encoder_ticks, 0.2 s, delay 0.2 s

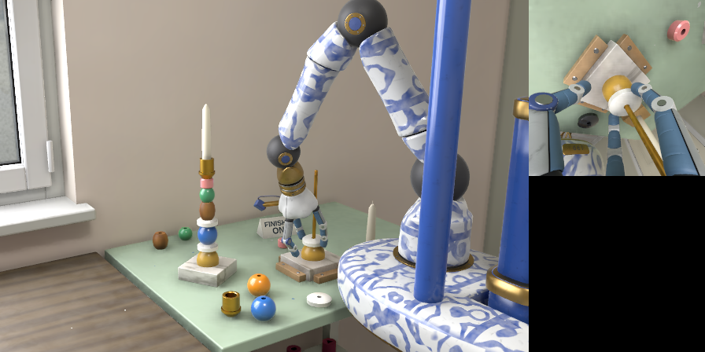R joints -36 24 -7 132 -34 36 135, 378 71 83, 10 -38 -92, 22 -89 39, 63, tips 0 -48 147, 30 15 154, -34 13 156. Torso joints 540. Base. Camera -719 966 613, 79 -55 -26, -57 -82 1
1638,2320,1965,3544,1658,2455,3586,63,0,-48,147,30,15,154,-34,13,156,540,0,0,2048

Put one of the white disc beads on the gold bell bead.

1638,2321,1964,3546,1657,2451,3587,74,0,-48,147,39,21,153,-42,21,155,540,0,0,2048
